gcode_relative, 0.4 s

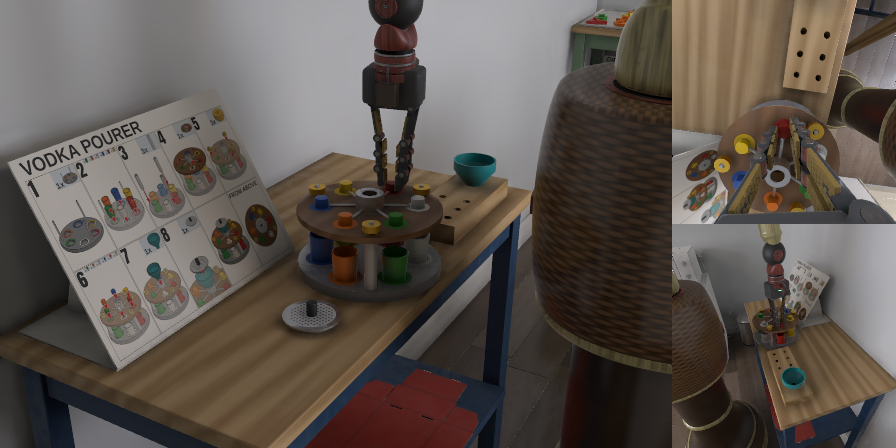R 442 -53 958, 0 -1 -100, -100 -4 0, 19. Camera 37 1176 1448, 35 -84 -41, -93 -38 -1

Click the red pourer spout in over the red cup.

G91 G1 X0.6 Y0.0 Z-0.7 A0.0 B0.0 C0.0 S9.6
